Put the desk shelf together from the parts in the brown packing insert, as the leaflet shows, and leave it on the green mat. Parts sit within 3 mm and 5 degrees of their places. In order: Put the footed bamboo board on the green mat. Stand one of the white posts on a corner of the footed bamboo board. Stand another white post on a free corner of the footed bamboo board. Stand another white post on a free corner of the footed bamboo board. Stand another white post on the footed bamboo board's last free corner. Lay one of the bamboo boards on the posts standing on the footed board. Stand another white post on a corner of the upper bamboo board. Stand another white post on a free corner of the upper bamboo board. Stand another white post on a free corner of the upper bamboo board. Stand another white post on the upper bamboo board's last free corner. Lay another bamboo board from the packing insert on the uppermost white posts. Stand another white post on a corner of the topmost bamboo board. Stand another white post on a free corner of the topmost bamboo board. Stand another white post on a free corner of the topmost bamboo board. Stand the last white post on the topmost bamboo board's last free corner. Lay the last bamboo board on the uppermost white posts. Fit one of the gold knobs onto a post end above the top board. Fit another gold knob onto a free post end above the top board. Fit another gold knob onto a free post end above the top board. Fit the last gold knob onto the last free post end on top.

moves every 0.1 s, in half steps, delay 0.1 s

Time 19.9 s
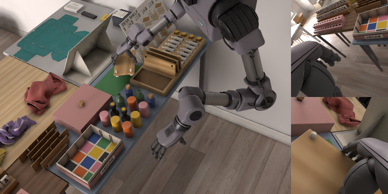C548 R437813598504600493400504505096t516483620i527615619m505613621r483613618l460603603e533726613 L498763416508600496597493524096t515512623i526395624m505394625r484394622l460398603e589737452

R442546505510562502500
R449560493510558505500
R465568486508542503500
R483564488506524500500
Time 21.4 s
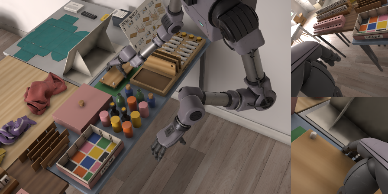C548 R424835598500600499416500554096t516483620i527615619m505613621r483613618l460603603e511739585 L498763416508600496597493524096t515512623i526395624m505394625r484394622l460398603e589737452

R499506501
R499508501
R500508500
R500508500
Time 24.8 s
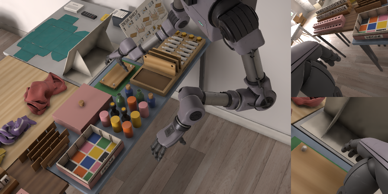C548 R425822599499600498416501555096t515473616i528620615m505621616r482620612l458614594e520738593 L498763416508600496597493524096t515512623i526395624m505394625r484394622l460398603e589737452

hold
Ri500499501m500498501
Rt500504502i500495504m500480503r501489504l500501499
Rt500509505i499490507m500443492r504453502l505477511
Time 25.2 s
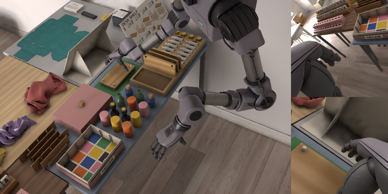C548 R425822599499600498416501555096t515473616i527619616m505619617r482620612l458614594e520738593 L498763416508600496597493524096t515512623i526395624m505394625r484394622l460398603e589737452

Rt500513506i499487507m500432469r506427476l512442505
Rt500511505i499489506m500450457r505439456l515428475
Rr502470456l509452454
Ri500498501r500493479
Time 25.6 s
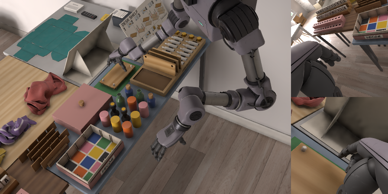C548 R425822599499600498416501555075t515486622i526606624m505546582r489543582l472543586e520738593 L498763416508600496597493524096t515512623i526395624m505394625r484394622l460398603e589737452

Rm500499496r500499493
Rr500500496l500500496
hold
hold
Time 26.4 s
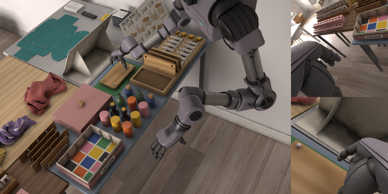C548 R430819602501600498420502560058t515497624i525596626m505544575r489540566l473537560e522737595 L498763416508600496597493524096t515512623i526395624m505394625r484394622l460398603e589737452

R583456554499534493500t500511500i499490500
R590452558499538490500t500511500i499490500
R594452560500538489500t500511500i499489500
R596456561502538487500t500511500i499489500
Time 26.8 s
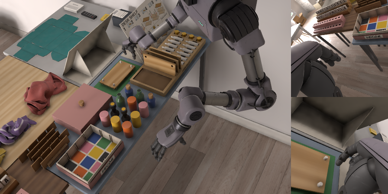C548 R449809614506600496439507579038t515510624i524583626m505544575r489540566l473537560e535729608 L498763416508600496597493523096t515512623i526395624m505394625r484394622l460398603e589737452

R601470561503540486500t500509500i499489500
R603482563503540486500t500508500
R607494561505540485500t500508500i500494500
R606504560505540485500t500499500i500496499
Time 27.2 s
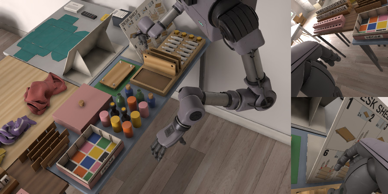C548 R472803627514599495465509593020t515522624i523570626m505544575r489540566l473537560e543715623 L498763416508600496597493523096t515512623i526395624m505394625r484394622l460398603e589737452

R606514554505540485500t500503499i499491498m500500498r500500498l500501499
R609518554503540483500t500501500i500499500m500500499r500500499l500501500
R609520551503540483500t500502500i500500501
R607522550506540483500t500506499i500497499m500500499r500500499l500500499
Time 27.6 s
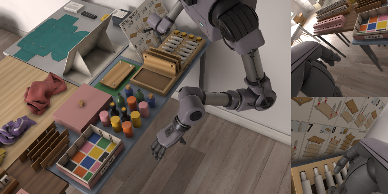C548 R496806638523597492496509600015t515525624i522565625m505544573r489540565l473538559e547705630 L498763416508600496597493524096t515512623i526395624m505394625r484394622l460398603e589737452

R612524549506542483500t500501500i500501500m500500501r500500501l500499500
R612524549505542485500
R609522549505542485500
R610524547506542483500
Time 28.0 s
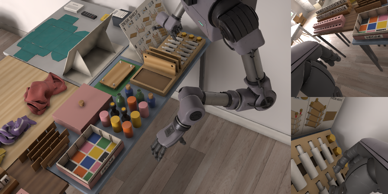C548 R520811648531594487528504596014t515526624i522566625m505544574r489540566l473537559e551701631 L498763416508600496597493524096t515512623i526395624m505394625r484394622l460398603e589737452

R605532541508540485500
R592540534505536487500
R564546522503524492500
R538550511503514494500
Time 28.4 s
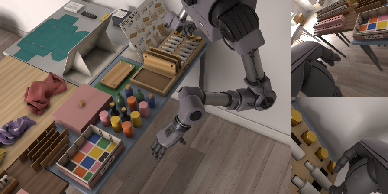C548 R543819657536591481554496584014t515526624i522567625m505544574r489540566l473537560e552704628 L498763416508600496597493524096t515512623i526395624m505394625r484394622l460398603e589737452

R513546502
R501536499
R499520499
hold
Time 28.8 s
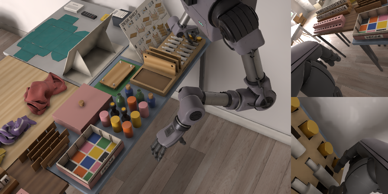C548 R546828657537591480558495582014t515526624i522567625m505544574r489540566l473537560e550714621 L498763416508600496597493524096t515512623i526395624m505394625r484394622l460398603e589737452

hold
R500500500500500500500
R500500500
hold
R500500500
R501504499
R501508499
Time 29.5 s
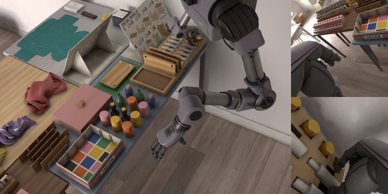C548 R546828657537591480557495582014t515526624i522567625m505544574r489540566l473537560e549715620 L498763416508600496597493524096t515512623i526395624m505394625r484394622l460398603e589737452

R499510499
R499510501
R500510500
R500510500
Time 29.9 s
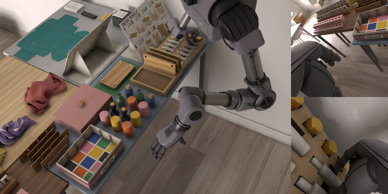C548 R546830657537591480557495582014t515526624i522567625m505544574r489540566l473537560e548717618 L498763416508600496597493524096t515512623i526395624m505394625r484394622l460398603e589737452

R500510500
R500510500
R501512499
R499510499
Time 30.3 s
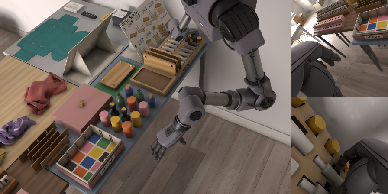C548 R546833657537591480557495582013t515527624i522566625m505544574r489540566l473537560e546720616 L498763416508600496597493524096t515512623i526395624m505394625r484394622l460398603e589737452

R499506499
Rt500498501i500503501
R500504497t500497501
Ri500504501
Rt500502500i500499500
R500504497499500499500t501510497i499491497m500500498r500500498l500501498
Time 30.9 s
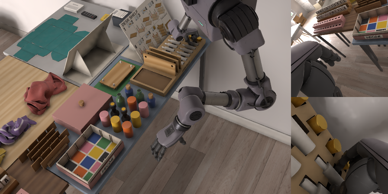C548 R546833657537591480557494582011t515528624i522565625m505544574r489540566l473537560e546721615 L498763416508600496597493524096t515512623i526395624m505394625r484394622l460398603e589737452

Rt502518495i499483494m500500497r500500497l500500497
Rt502519494i498481493m500500497r500500497
Rt502512497i499487496m500500497r500500497l500500498
Rt502509498i499489497m500500497r500500497l500500498
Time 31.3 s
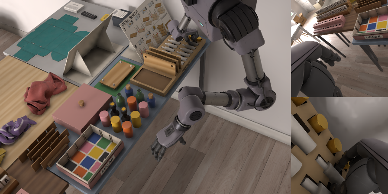C548 R546834657538590480557494582008t514531623i522563625m505544571r489540563l473537557e545721615 L498763416508600496597493524096t515512623i526395624m505394625r484394622l460398603e589737452

R500498500t502511497i499487496m500500497r500500497l500500498
R500486500t503513496i499485495m500500497r500500497l500500498
R500470500t502511497i499487496m500500497r500501497l500501498
R496454501500500503500t502509497i499489496m500500497r500501497l500501498
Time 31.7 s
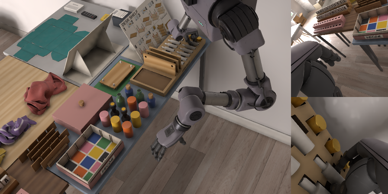C548 R546831657538590480557495582008t515531624i522564625m505544567r489540559l473537554e546720616 L498763416508600496597493524096t515512623i526395624m505394625r484394622l460398603e589737452

R486450500496502507500t502507498i499491497m500500497l500501498
R461458490484506518500t502510497i499489496m500500497r500501498
R434468477472508532500t503513497i499488496m500501498l500501499
R415484465463510540500t503515496i499486495r500501499l500501499
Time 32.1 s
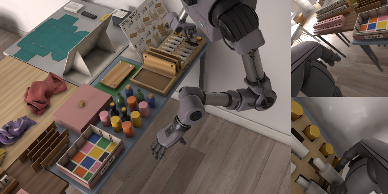C548 R539822655528592472559506580009t514530624i522563625m505544563r488542556l473539552e550707627 L498763416508600496597493524096t515512623i526395624m505394625r484394622l460398603e589737452

R404496456459512544500t503517495i499484494r500501500l500501499
R397502454462512547500t503519494i498482493l500501499
R394502460467510550500
R390496474474506552500t504520494i498481493
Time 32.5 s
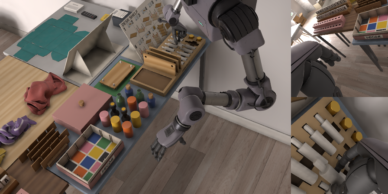C548 R517821645495585447556546569008t513531624i522563625m505545563r488543556l472540551e545696637 L498763416508600496597493524096t515512623i526395624m505394625r484394622l460398603e589737452

R384488491481504553500t505519494
R384478505488502558500
R392474514494500555500
R422476513499500542500
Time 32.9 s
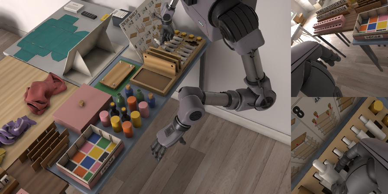C548 R492817643462569438533572560008t513531624i522563625m505545563r488543556l472540551e539693640 L498763416508600496597493524096t515512623i526395624m505394625r484394622l460398603e589737452

R452482507500500530500
R466486502501500521500
R469486502501500518500t505513496i499487495
R470486500501500518500t505507498i499492497
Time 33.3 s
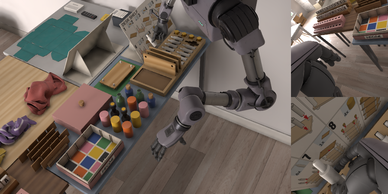C548 R480813644449560438517578561008t513531624i522563625m505545563r488543556l472540551e536692641 L498763416508600496597493524096t515512623i526395624m505394625r484394622l460398603e589737452

R472488502501500518500
R463484493502500523500i499492498e480494505
R448470474505500537500t502509498e497498500
R436460456507500548500t502511497i499489497e517510492
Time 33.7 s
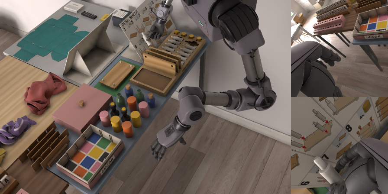C548 R472809643439551439503578562010t516530624i522563625m505545563r488543556l472540551e533691642 L498763416508600496597493524096t515512623i526395624m505394625r484394622l460398603e589737452

R438462443511502547500t502513497i499487496
R438464437517504547500t502515496i499485495
R438470437524510543500t502518494i498482493
R443484433530518538500t503520493i499480492
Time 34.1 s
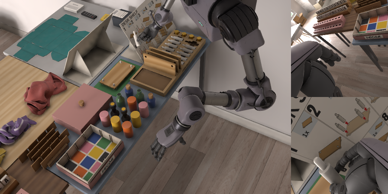C548 R459801633425535444481570569009t515530624i522563625m505545563r488543556l472540551e536694640 L498763416508600496597493524096t515512623i526395624m505394625r484394622l460398603e589737452

R436494434536528532500
R430506443539536521500
R428518458539542507500
R426528476540548496500
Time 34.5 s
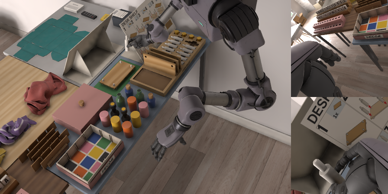C548 R445799621409527469483544588008t514531624i522563625m505545563r488543556l472540551e539712627 L498763416508600495597493524096t515512623i526395624m505394625r484394622l460398603e589737452

R435542492534548487500
R450558508529546481500
R470566517520538481500
R487566518512524486500
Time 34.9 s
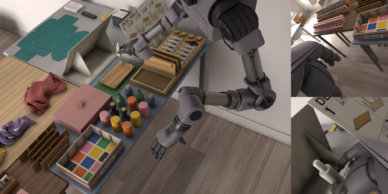C548 R430810621409539514523517596008t514531624i522563625m505545563r488543556l472540551e526732606 L498763416508600495597493524096t515512623i526395624m505394625r484394622l460398603e589737452

R498558513507510493500
R503546506
R501532501500502497500
hold
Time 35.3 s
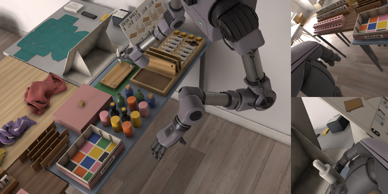C548 R429822623413543523530511595008t514531624i522563625m505545563r488543556l472540551e514737593 L498763416508600495597493524096t515512623i526395624m505394625r484394622l460398603e589737452

R501502501t505514496i499485494
Rt504507498i499491497
hold
hold
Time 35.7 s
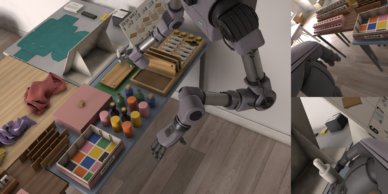C548 R429823624413543523531511594009t515530624i522563625m505545563r488543556l472540551e512738592 L498763416508600496597493524096t515512623i526395624m505394625r484394622l460398603e589737452

hold
R499500501500500503500
R498500504498500504500
R500504503497500503500
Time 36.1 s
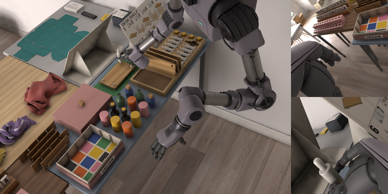C548 R429823624412542523531512594010t516530624i522563625m505545563r488543556l472540551e512738592 L498763416508600496597493524096t515512623i526395624m505394625r484394622l460398603e589737452

R501508501
R500512497
R499512499
R500512500t501509498i499492497
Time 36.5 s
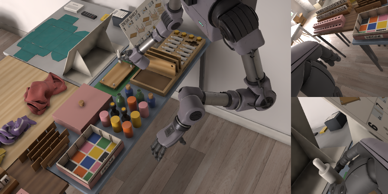C548 R429825624412542523531513594009t516530624i522563625m505545563r488543556l472540551e510738591 L498763416508600496597493524096t515512623i526395624m505394625r484394622l460398603e589737452

R500510500
R500512500
R499510499
R500508500
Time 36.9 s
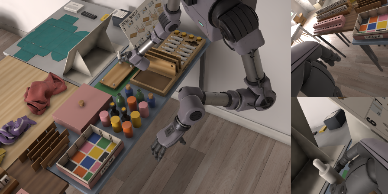C548 R429827624412542523531513594009t515530624i522563625m505545563r488543556l472540551e507738588 L498763416508600496597493524096t515512623i526395624m505394625r484394622l460398603e589737452

R500504500i499491498
R500500500t501512497i499489497
Rt501513497i499487496
R500500500
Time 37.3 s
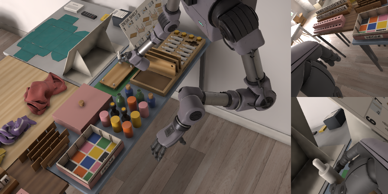C548 R429828624412542523531513594009t515530624i522563625m505545563r488543556l472540551e506738587 L498763416508600496597493524096t515512623i526395624m505394625r484394622l460398603e589737452

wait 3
Rt501509497i499491497
Rt500503499i500497499
Rt500499500i500501500
hold
Rt500499500i500501500
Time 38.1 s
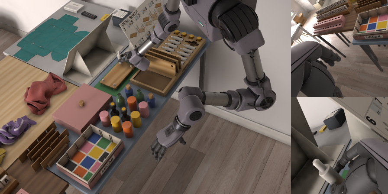C548 R429828624412542523531513594011t515529624i522563625m505545563r488543556l472540551e506738587 L498763416508600496597493524096t515512623i526395624m505394625r484394622l460398603e589737452

Ri500501500
Rt500497500i500503500
Rt500494500i500506500m500499504r500499503l500499503
Rt500495500m500498507r500498506l501498505
Rm500498507r500497507l501498506
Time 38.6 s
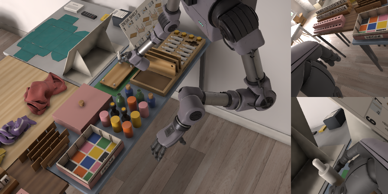C548 R429828624412542523531513594015t515526624i522566625m505545563r488543556l472540551e506738587 L498763416508600496597493524096t515512623i526395624m505394625r484394622l460398603e589737452

R503498500m500500506r500499506l500499505
R514490498m500501504l500500504
R527482494m500501503r500500502l500500502
R533476491501500501500r500500502
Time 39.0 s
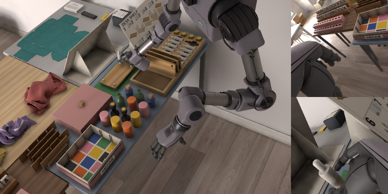C548 R430827624412542523531513594020t515522624i523571625m505543572r489540564l473538558e509738589 L498763416508600496597493524096t515512623i526395624m505394625r484394622l460398603e589737452

R526462489501500504500m500500501
R507434490503498509500
R489414494502494514500
R486410494498478516500
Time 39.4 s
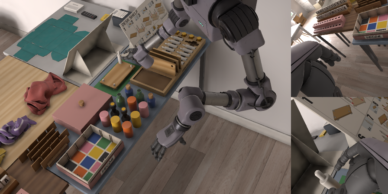C548 R435820622412540523531513594020t515522624i523571625m505544574r489540566l473538559e522737596 L498763416508600496597493524096t515512623i526395624m505394625r484394622l460398603e589737452

R496428493491460514500
R516454493486446508500
R529478492482442501500
R541492494478440494500
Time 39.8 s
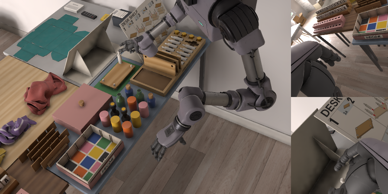C548 R434802619405532498504521598020t515522624i523571625m505544574r489540566l473538559e534727612 L498763416508600496597493523096t515512623i526395624m505394625r484394622l460398603e589737452

R545500499475444488500
R548502501472444479500
R547500506474448472500
R545498516476454465500
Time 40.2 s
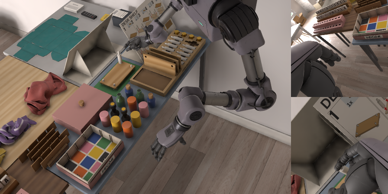C548 R444801616419535453467540586020t515522624i523571625m505544574r489540566l473538559e538711628 L498763416508600496597493524096t515512623i526395624m505394625r484394622l460398603e589737452

R539496521480460461500
R530498524486470464500
R522500523490480469500
R519502520492484471500
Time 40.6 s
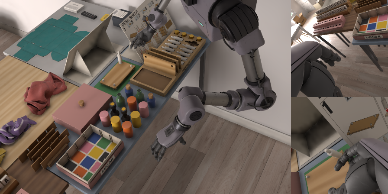C548 R454801618447543427458562566020t515522624i523571625m505544574r489540566l473538559e531695641 L498763416508600496597493523096t515512623i526395624m505394625r484394622l460398603e589737452

R519502523495484469500e473470518
R527502532497484456500e458460520
R536500538499486443500e446456518
R540498539506490439500e447458514
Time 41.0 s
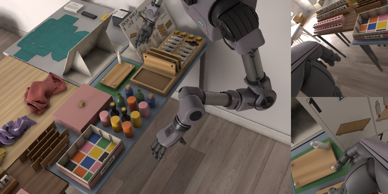C548 R460801623469550419470575559020t515522624i523571625m505544574r489540566l473538559e523687645 L498763416508600496597493524096t515512623i526395624m505394625r484394622l460398603e589737452

R548498540510492438500
R560498537515496440500
R571500535520498443500
R590508534523500446500
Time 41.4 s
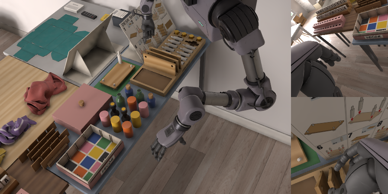C548 R472801632500563422503578562020t515522624i523571625m505544574r489540566l473538559e513680647 L498763416508600496597493524096t515512623i526395624m505394625r484394622l460398603e589737452

R604514532526504451500
R609516529527506458500
R610520526527508464500
R615524526526508467500
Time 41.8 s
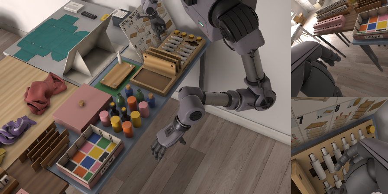C548 R494804639523572434531559575020t515522624i523571625m505544574r489540566l473538559e519683646 L498763416508600496597493524096t515512623i526395624m505394625r484394622l460398603e589737452

R614526525526508470500
R612530526528510471500
R611536525526510473500
R601544520526510475500
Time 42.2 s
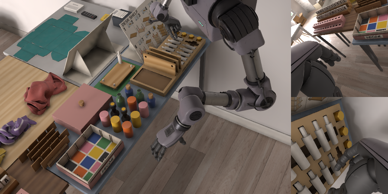C548 R520810646536577447547534581020t515522624i523571625m505544574r489540566l473538559e534693641 L498763416508600496597493524096t515512623i526395624m505394625r484394622l460398603e589737452

R587550514523508478500
R559554505513504485500
R534554501507502490500
R511546498
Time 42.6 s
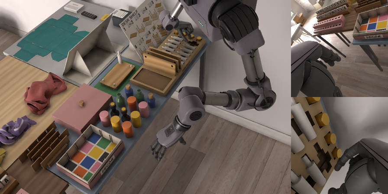C548 R539820650546577456556513582020t515522624i523571625m505544574r489540566l473538559e543709628 L498763416508600495597493524096t515512623i526395624m505394625r484394622l460398603e589737452

R502534496
R499518499
hold
hold
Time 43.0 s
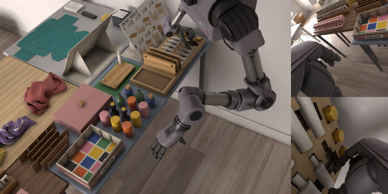C548 R541827649547577457557511582020t515522624i523571625m505544574r489540566l473538559e541718621 L498763416508600496597493524096t515512623i526395624m505394625r484394622l460398603e589737452

hold
R501502499t500502500i500499500
R501504499t500501500
R499508499t501506499i500495499m500500499r500500499
R499510499t500501500i500499500m500500501r500499500
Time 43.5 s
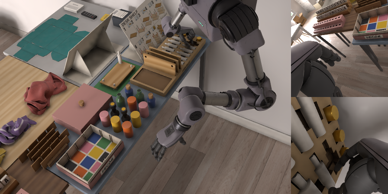C548 R541828649547577457557511582019t515523624i523570625m505544574r489540566l473538559e541718621 L498763416508600496597493524096t515512623i526395624m505394625r484394622l460398603e589737452

R499510499i500501500m500500501
R500510500t500507499i499494499m500500499r500500499l500500499
R499510501t500500501i500500501m500500499r500501500l500500501
R500510500t500502500i500499500l500500501
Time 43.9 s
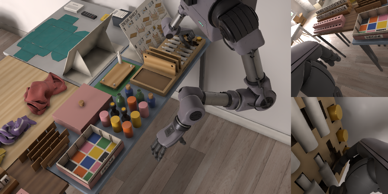C548 R540830649547577457557511582012t515528624i522565624m505544574r489540566l473538559e539720619 L498763416508600496597493524096t515512623i526395624m505394625r484394622l460398603e589737452

R500510500t500497501i500502501m500500501r500500501
R500510500t500499500
R500510500
R501510501
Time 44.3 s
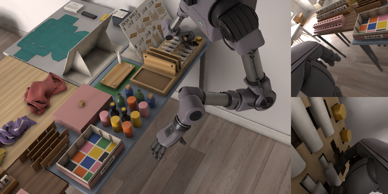C548 R540832649547577457557511582014t515526624i522567626m505544574r489540566l473538560e537723617 L498763416508600496597493524096t515512623i526395624m505394625r484394622l460398603e589737452

R500508500
hold
hold
Rt500501500i500499500
